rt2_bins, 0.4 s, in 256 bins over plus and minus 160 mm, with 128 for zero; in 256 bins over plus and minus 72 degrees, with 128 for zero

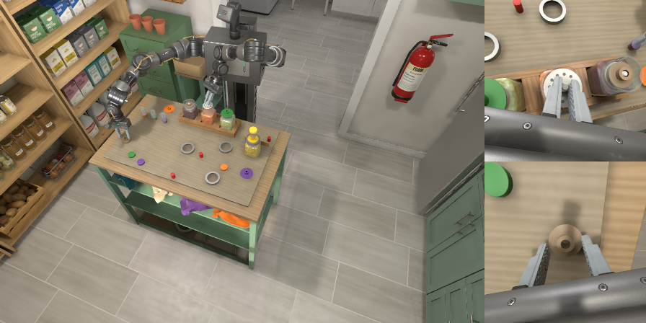R 663 -530 54, 14 1 -99, 10 -100 1, 46. L 408 -78 190, 50 -29 -82, -50 -87 0, 11. Base. Camera 1609 432 1341, -58 -15 -80, -24 97 -1

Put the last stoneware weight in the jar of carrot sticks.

0 128 128 119 128 128 128 206 129 128 101 128 128 128 236 128 128 128
